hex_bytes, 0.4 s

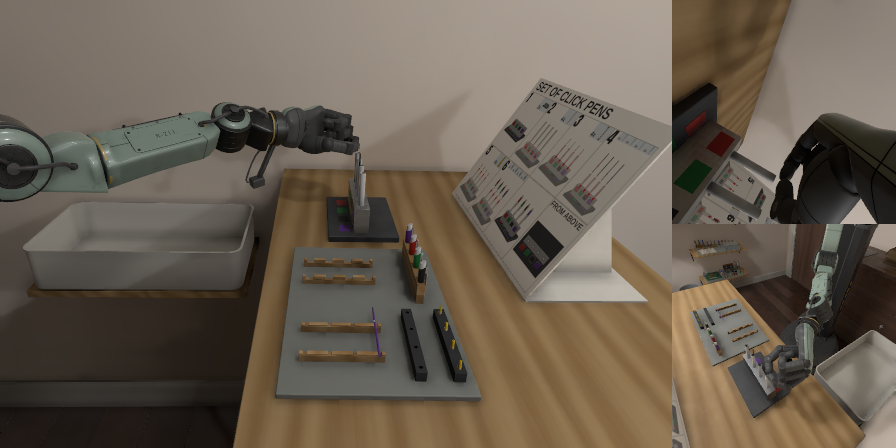R 58 269 921, 98 14 -15, 16 -2 99, 0, tips 22 45 128, 25 64 131, 8 54 76, -13 51 69. Camera 1225, 1 43 90, 100 -3 0

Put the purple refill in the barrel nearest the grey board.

800800800800800800F8B8007D78007FD8498017F47F18848017E9875
